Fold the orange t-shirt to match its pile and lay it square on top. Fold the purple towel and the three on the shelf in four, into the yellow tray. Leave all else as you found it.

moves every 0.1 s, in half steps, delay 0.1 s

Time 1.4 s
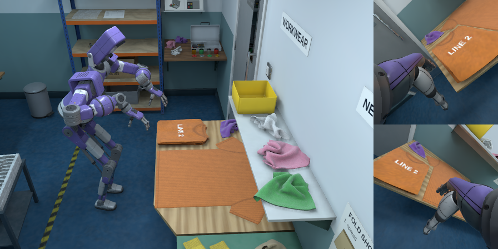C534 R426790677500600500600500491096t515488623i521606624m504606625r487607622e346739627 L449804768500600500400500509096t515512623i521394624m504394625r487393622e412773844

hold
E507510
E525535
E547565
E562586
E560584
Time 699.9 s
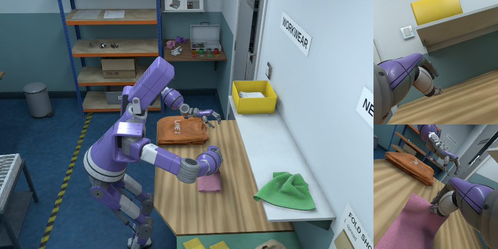C534 R537813626500593536502464593001t515536625i522553626m502552627r487547622e503751528 L549793688564569466426567497030t515476624i521431625m504431625r487430622e444746740

R498492468520500499500
R498496468520500499500
R500500466520500501500
R500502464520500501500
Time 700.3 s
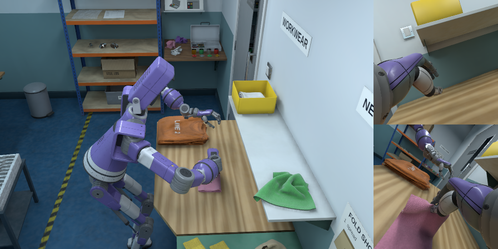C534 R537811620501587548501452587001t515536625i522553626m502552627r487547622e496758520 L549793688564569466426567497030t515476624i521431625m504431625r487430622e444746740

R500504464520500499500i496471485
R500506464520500499500
R500508464518500501500
R500508464518500501500
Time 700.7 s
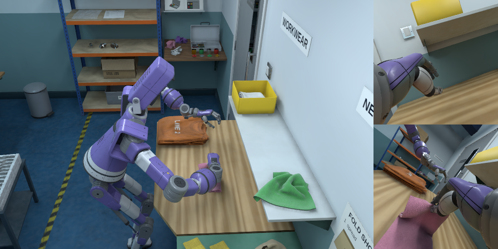C534 R537811613502580560501440580001t515537624i522554627m502552628r487547622e489766515 L549793688564569466426567497030t515476624i521431625m504431625r487430622e444746740

R500508464518500501500
R500510464518500499500
R498514464518500499500
R498518464516500501500
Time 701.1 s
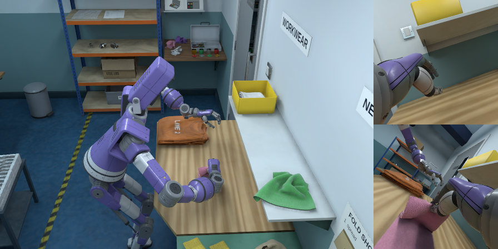C534 R537813606502571570501430571001t515537624i522554627m502553628r487547622e484772513 L549793688564569466426567497030t515476624i521431625m504431625r487430622e444746740

R500524464514500501500
R500530466512498501500
R500532470512498501500
R499530472512500501500
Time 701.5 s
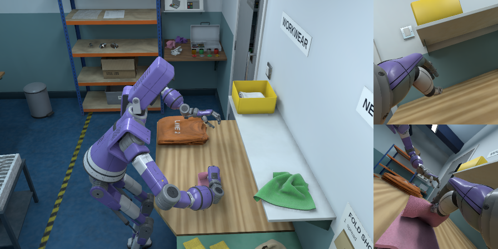C534 R536817598501563577501423563001t515537624i522554627m502553628r487547622e480777514 L549793688564569466426567497030t515476624i521431625m504431625r487430622e444746740

R499530476
R501528482
R501524486
R501522488498500500500
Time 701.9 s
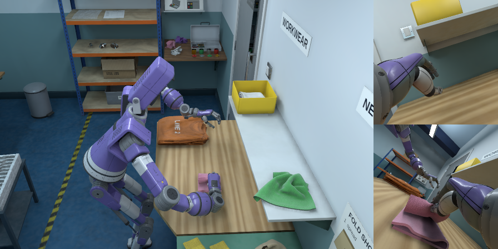C534 R536823593501559581501419559001t515537624i522554627m502553628r487547622e480781516 L549793688564569466426567497030t515476624i521431625m504431625r487430622e444746740

R499522490
R498520492498500500500
R500512496
hold
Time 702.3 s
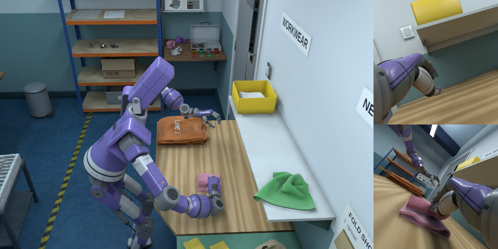C534 R536828591501560580501420560001t515537624i522554627m502553628r487547622e480782517 L549793688564569466426567497030t515476624i521431625m504431625r487430622e444746740

hold
hold
R500498498t505537480i496474487m503485491r500502500
R500496498t502518492i498493497m502499496r500509501
R500496498t500494499i499509499m501513497r499519501
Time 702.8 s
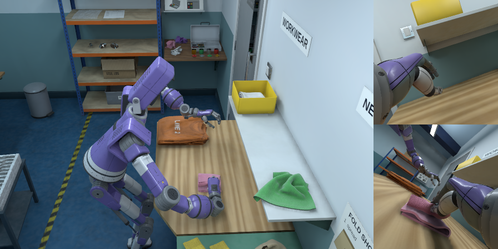C534 R536828591501560580501420560001t515538624i522555627m503553628r487548622e480782517 L549793688564569466426567497030t515476624i521431625m504431625r487430622e444746740

R500496498t500484501i499515499m501514499r500523501
R500496498t500482501i499517498m501515499r500514499
R500496498i500511499m501508500r501507499
R500496498t500497500i500503499m500503499
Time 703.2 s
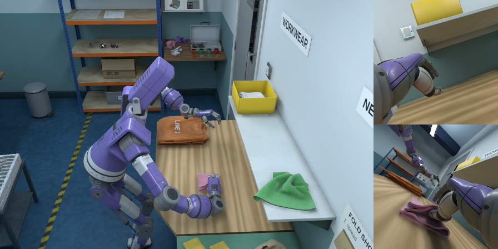C534 R536827590501560580501420560032t515523624i521571625m504570626r487570622e480782517 L549793688564569466426567497030t515476624i521431625m504431625r487430622e444746740

R500496498i500498500r500501500
R500496498
R500496498t500501500
R500496498
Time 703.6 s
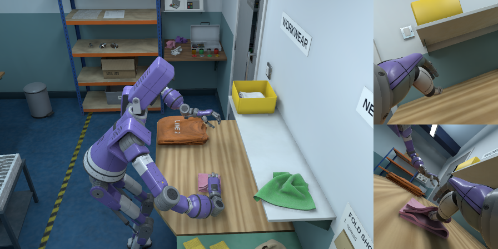C534 R536826590501560580501420560034t515522624i521571625m504571625r487572622e480781516 L549793688564569466426567497030t515476624i521431625m504431625r487430622e444746740

R500496498
hold
hold
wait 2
R499498484498500500500
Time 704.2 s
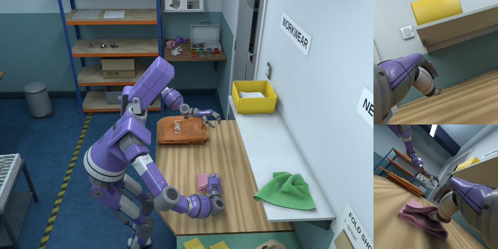C534 R536826590501560580501420560033t515522624i521571625m504571625r487572622e479781516 L549793688564569466426567497030t515476624i521431625m504431625r487430622e444746740

R500496466496500500500
R500492456494500500500
R498490454492500500500
R498486456490506499500
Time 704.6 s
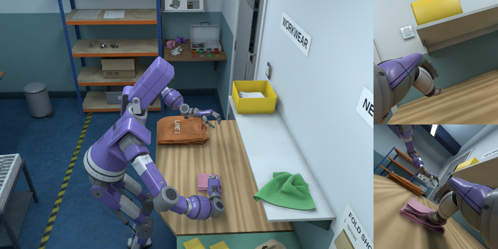C534 R536825585501562579501421562033t515522624i521571625m504571625r487572622e478779513 L549793688564569466426567497030t515476624i521431625m504431625r487430622e444746740

R498480462490514501500
R498472468488520501500
R496464470488524501500
R495458472488526501500
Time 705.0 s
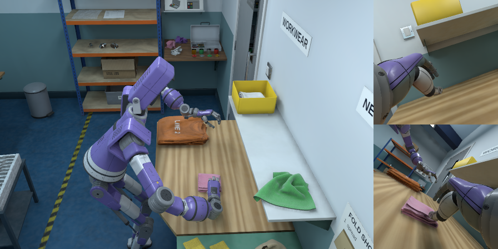C534 R536821576508568573507427568033t515523624i521571625m504571625r487572622e473772505 L549793688564569466426567497030t515476624i521431625m504431625r487430622e444746740

R496456470488526503500
R498456470490526503500
R498456466490526503500
R498460466492526504500
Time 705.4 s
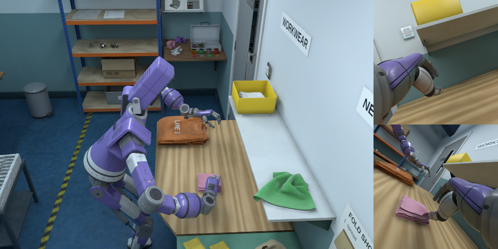C534 R536814570518574565520433571033t515523624i521571625m504571625r487572622e463762496 L549793688564569466426567497030t515476624i521431625m504431625r487430622e444746740

R498460466492526504500
R498462468494524504500
R500464470494522502500
R499468472494522502500
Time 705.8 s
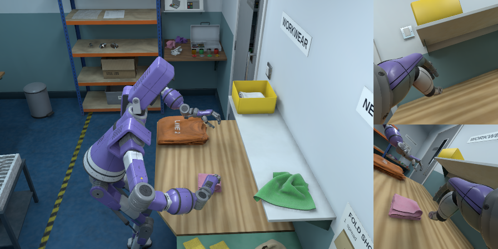C534 R535805563527579556535438570033t515523624i521571625m504571625r487572622e454752491 L549793688564569466426567497030t515476624i521431625m504431625r487430622e444746740

R499472474496518504500
R501476480496514504500
R501480484496512502500
R501488490
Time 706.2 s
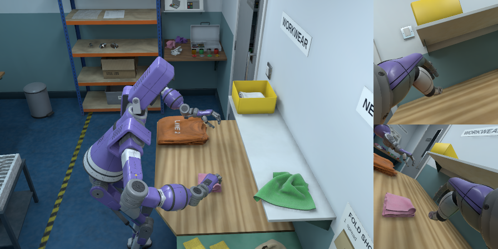C534 R536798556533582547547442566033t515523624i521571625m504571625r487572622e448746489 L549793688564569466426567497030t515476624i521431625m504431625r487430622e444746740

hold
hold
hold
L500500498
L499498490500504500500
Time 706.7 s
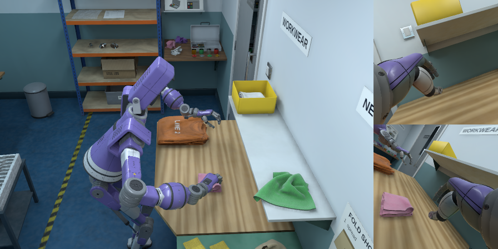C534 R536797555534582546549443566033t515523624i521571625m504571625r487572622e447744489 L549793688564569466426567497030t515476624i521431625m504431625r487430622e444746740

L497498472498512500500
L494498454498518502500
L491498435500526502500
L486498419502534502500
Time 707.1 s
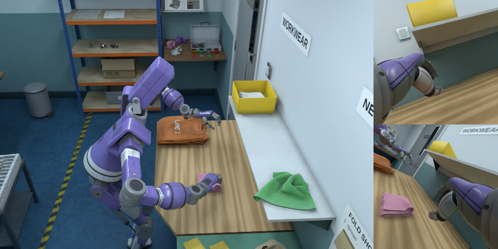C534 R536797555534582546549443566033t515523624i521571625m504571625r487572622e447744489 L548793684562569462426567500030t515476624i521431625m504431625r487430622e445746740

L477504407502540504500
L467508396504544508500
L459514392507548510500
L455518394513548511500
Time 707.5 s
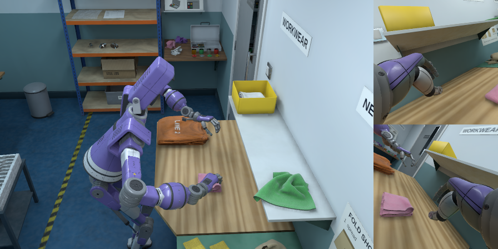C534 R536797555534582546549443566033t515523624i521571625m504571625r487572622e447744489 L543794663546571447427564523030t515476624i521431625m504431625r487430622e451748738

L451528401517544511500
L451532407521542511500e549518480
L454536420527536511500e547524476
L465538434532528508500
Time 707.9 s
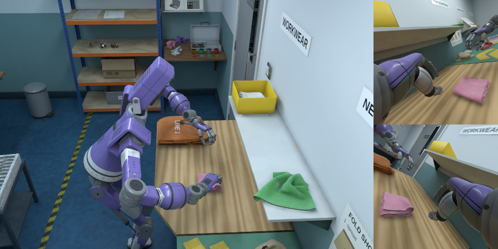C534 R536797555534582546549443566033t515523624i521571625m504571625r487572622e447744489 L532799642523581445435554553030t515476624i521431625m504431625r487430622e460751735

L481534447534516504500
L496530454534506500500
L512520463532494494500
L526512467529484489500
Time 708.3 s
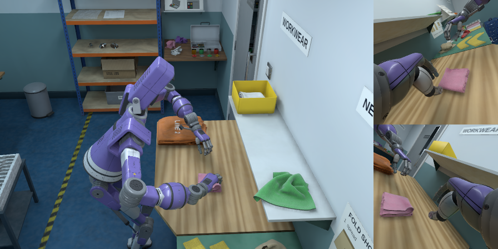C534 R536797555534582546549443566033t515523624i521571625m504571625r487572622e447744489 L527807631513592464441537572030t515476624i521431625m504431625r487430622e470757729

L533502472525472487500e542538458
L535492476517462487500e540538454
L533482482511454487500e534540456
L525478487503452486500e528540455
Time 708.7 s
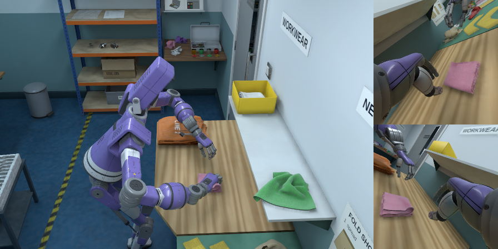C534 R536797555534582546549443566033t515523624i521571625m504571625r487572622e447744489 L534808626525595483431529566030t515476624i521431625m504431625r487430622e478765720

L518476493499454488500
L512476497495456490500
L506476500492458492500
L502476502490462492500
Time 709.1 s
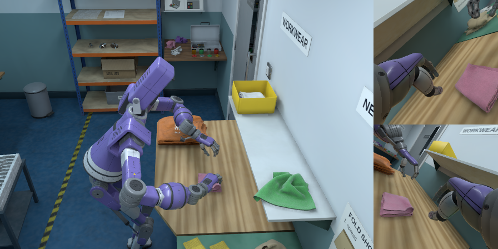C534 R536797555534582546549443566033t515523624i521571625m504571625r487572622e447744489 L538803624536593493416536540030t515476624i521431625m504431625r487430622e483773712

L498480504490468493500
L498482504492474496500
L498486504492478496500
L498490502494484496500e507504486
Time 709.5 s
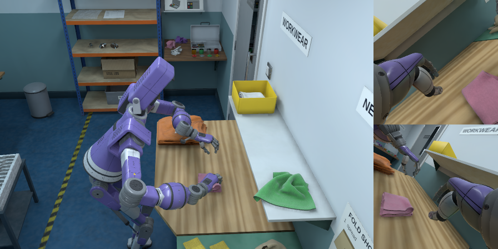C534 R536797555534582546549443566033t515523624i521571625m504571625r487572622e447744489 L539798625542591495411542516030t515476624i521431625m504431625r487430622e485778706

L498494502
L498498502500498500500
hold
hold
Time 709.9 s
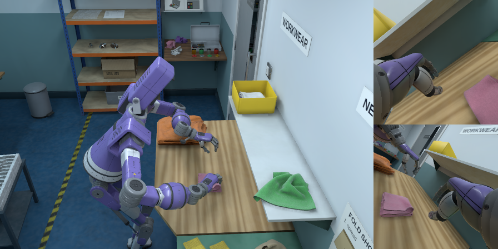C534 R536797555534582546549443566033t515523624i521571625m504571625r487572622e447744489 L538797626544590496410544508030t515476624i521431625m504431625r487430622e486778704

hold
L497508490500498500500t500506500i500494500m500493500r500493500
L491518482500498502500i500493500
L483528471500498504500
L480532467502496506500
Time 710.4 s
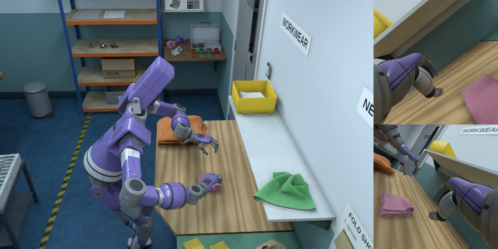C534 R536797555534582546549443566033t515523624i521571625m504571625r487572622e447744489 L537799623543590496410543507041t515481624i521425625m504425625r487424622e486780702

L478536461502496506500
L476540457500496508500
L474542455500496508500e505526450
L474542457502496506500e505524450
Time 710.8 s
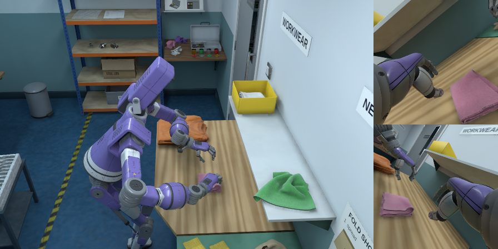C534 R536797555534582546549443566033t515523624i521571625m504571625r487572622e447744489 L532807615538592498408538505043t515482624i521424625m504424625r487424622e487786693

L476538459502496506500e500524454
L478536463500496506500e496522458
L482530469500498506500
L487522477500498504500
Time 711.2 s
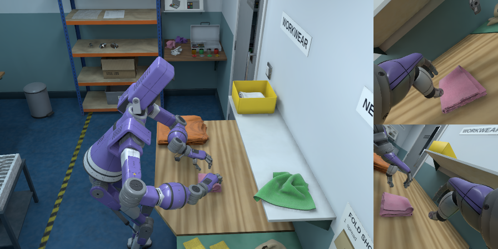C534 R536797555534582546549443566033t515523624i521571625m504571625r487572622e447744489 L528814607535594499406535502043t515482624i521424625m504424625r487424622e487791683

L493512488
hold
hold
L500500500
L500502500
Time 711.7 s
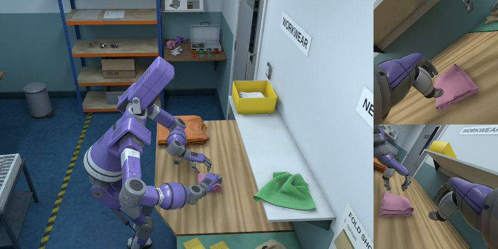C534 R536797555534582546549443566033t515523624i521571625m504571625r487572622e447744489 L526818604533594499406533502043t515482624i521424625m504424625r487424622e486793680

L498508498
L496516496500500502500
L494526494
L492530492500500502500
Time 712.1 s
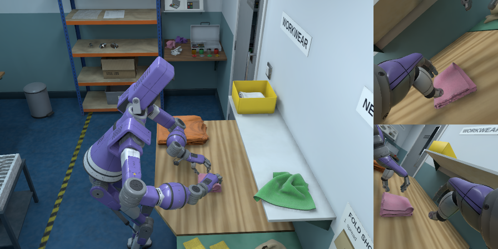C534 R536797555534582546549443566033t515523624i521571625m504571625r487572622e447744489 L525820604532595499405532501043t515482624i521424625m504424625r487424622e486794680

L492534492500500504500
L492532494
L492528494500500502500e496506496
L492522494500500502500
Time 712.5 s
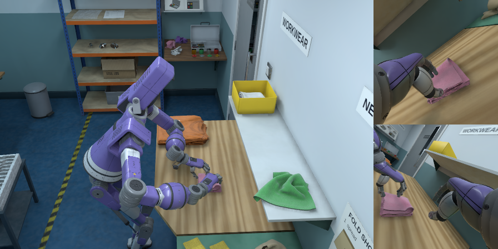C534 R536797555534582546549443566033t515523624i521571625m504571625r487572622e447744489 L524827602530595499405530501043t515482624i521424625m504424625r487424622e483796679

L498512498
hold
L500500500
hold
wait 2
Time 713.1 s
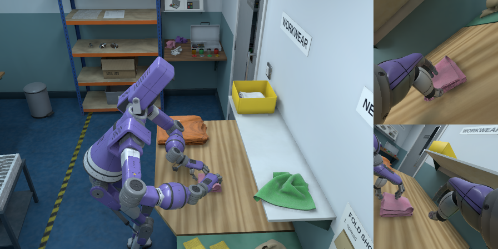C534 R536797555534582546549443566033t515523624i521571625m504571625r487572622e447744489 L523829602530596499404530501043t515482624i521424625m504424625r487424622e483797678

L500506500
L500514500
L502522498
L502524498
L502522498
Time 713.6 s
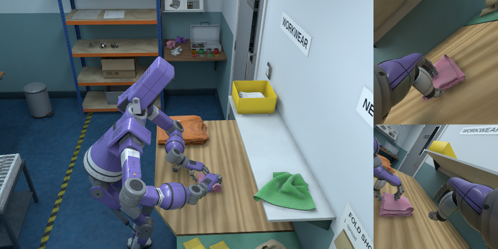C534 R536797555534582546549443566033t515523624i521571625m504571625r487572622e447744489 L523831601529596499404529501043t515482624i521424625m504424625r487424622e482798678

L500518498
hold
R500500500
L502506502t501502501
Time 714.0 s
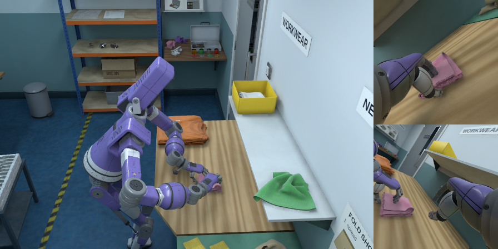C534 R536797555534582546549443566033t515523624i521571625m504571625r487572622e447744489 L523834601530596499404530501042t514481624i521424625m504424625r487424622e481799678

hold
Lt501499500i500502500m500503500r500503500
Lt501496500i500504500m500505500r500505500
Li500504500r500505500
Lt500496500i500504500m500505500r500505500
Lt500497500i500504500m500505500r500505500
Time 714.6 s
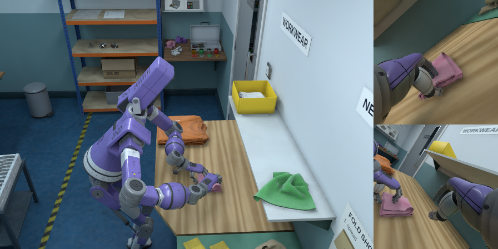C534 R536797555534582546549443566033t515523624i521571625m504571625r487572622e447744489 L523834601529596499404529501037t515479624i521426625m504427625r487427622e481799678

Lt500497500i500504500m500505500r500505500
Lt500497500i500504500m500505500r500505500
L500504500t500497500i500504500m500506500r500505500
Lt500497500i500505500r500505500
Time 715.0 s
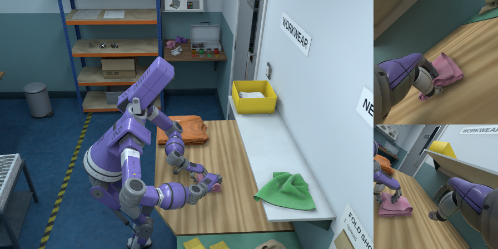C534 R536797555534582546549443566033t515523624i521571625m504571625r487572622e447744489 L523835601530596499405530501028t515475624i521431625m504433626r487434622e481799678

Lt500496500i500505500m500506499r500506500
Lt500496500i500505500m500506499r500506500
Lt500496500i500506500m500506500r500506500
Lt500496500i500506500m500506500r500506499
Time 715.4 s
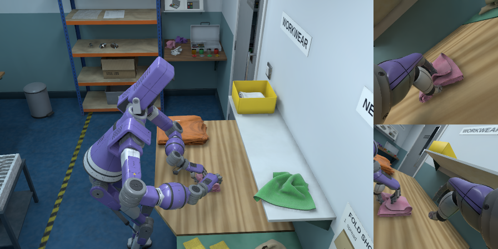C534 R536797555534582546549443566033t515523624i521571625m504571625r487572622e447744489 L523835601530595499405530501020t515472624i521435626m504438626r487440622e481799678

Lt500495500i500507499m500506499r500507499
Lt500494500i500508499m500507499r500506499
Lt500493500i500508499m500507499r500506500
Lt500490497i500507498m500504498r500502500
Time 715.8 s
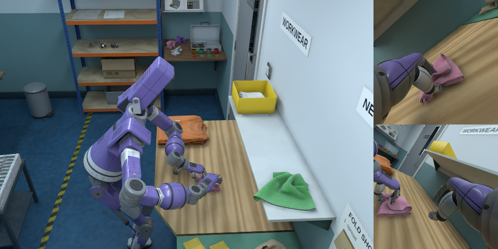C534 R536797555534582546549443566033t515523624i521571625m504571625r487572622e447744489 L524835601530595499405530501016t515471625i521439626m504441626r487446622e481799678

Lt502473490i499516494m501510495r501503499
Lt505459481i498525489m501515493r501503499
Lt505459478i498527487m501516492
hold
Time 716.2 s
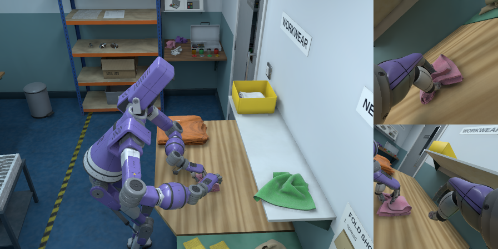C534 R536797555534582546549443566033t515523624i521571625m504571625r487572622e447744489 L524835601530595499405530501006t516464624i522443626m504443626r487448622e481799678

hold
Li497525488
L500506502t505462479r500503499
Lm502516492
L500508502i498526487
hold
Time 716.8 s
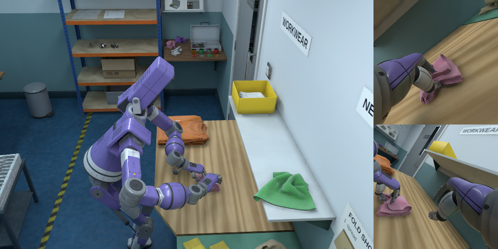C534 R536797555534582546549443566033t515523624i521571625m504571625r487572622e447744489 L523835601530595499405530502004t516462623i522443626m504443626r487449622e481799678

hold
hold
L498508500
hold
hold
L500510500
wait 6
L500504500500500500500
L500498500500500498500
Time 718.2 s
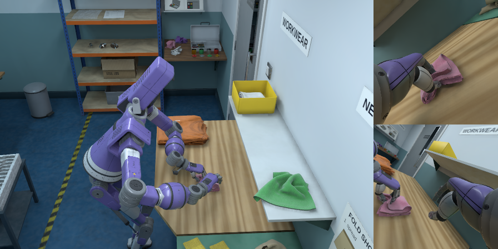C534 R536797555534582546549443566033t515523624i521571625m504571625r487572622e447744489 L523835601530595499405530501004t516462624i521443626m508444626r487450622e481799678

L502490500500500496500e508494500
L502484500500500494500
L504476500500500492500
L504472500500500492500
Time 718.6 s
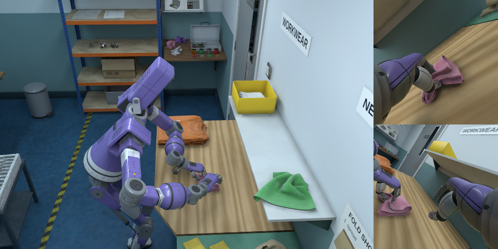C534 R536797555534582546549443566033t515523624i521571625m504571625r487572622e447744489 L524833601533595500405533501004t516462623i521443626m508444626r487450622e482798678

L504470500501500490500
L504472500501500490500
L502474500500500492500
L502476500498500492500
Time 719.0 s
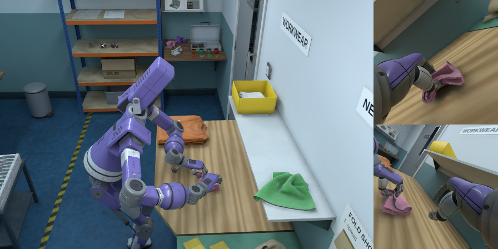C534 R536797555534582546549443566033t515523624i521571625m504571625r487572622e447744489 L525827601539592500408539502004t516462623i521443626m508444626r487451622e483797678

L502480500498500494500
L502486500500500494500
hold
hold
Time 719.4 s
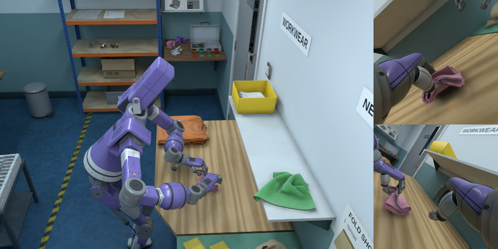C534 R536797555534582546549443566033t515523624i521571625m504571625r487572622e447744489 L525823601543590499410543501004t516462623i521443626m508444626r487451622e484796678

L500500500
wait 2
Lr501492500
hold
Lr501492500
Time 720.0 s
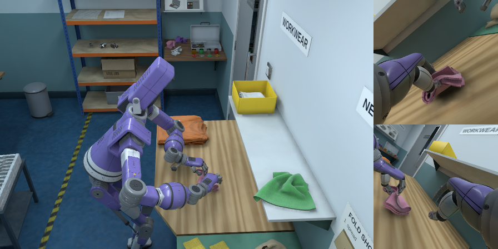C534 R536797555534582546549443566033t515523624i521571625m504571625r487572622e447744489 L526822601544590500410544501004t516462623i521443626m508443626r487449622e484796678

Lr501492499
Lr500491499
Lr500490500
Lr499488501
